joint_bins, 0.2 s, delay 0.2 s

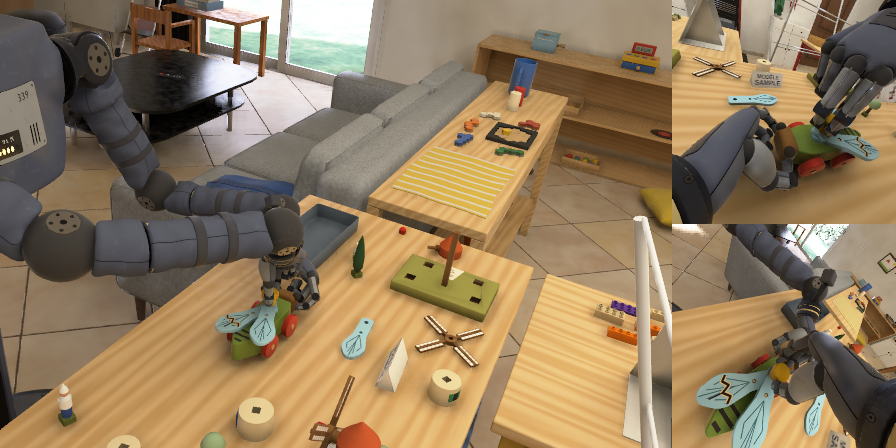R joints 74 2 -82 52 107 -68 -66, 557 104 95, -1 1 -100, -30 95 1, 24, tips 15 27 124, 24 66 126, 6 66 125, -10 42 56, -22 42 51. L joints 15 18 -2 84 71 -64 3, 563 158 29, -10 -80 -60, -99 13 0, 26, tips 16 -20 107, 16 -77 108, 6 -45 62, -10 -43 56, -22 -42 51. Torso joints 701. Camera 912 -781 781, -24 84 -49, 94 33 11

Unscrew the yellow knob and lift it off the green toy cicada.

128 128 128 128 128 128 129 24 128 126 129 128 129 128 128 128 128 128 128 128 128 128 128 128 128 128 128 128 128 128 30 128 128 128 128 128 128 128 128 128 128 128 128 128 128 128 128
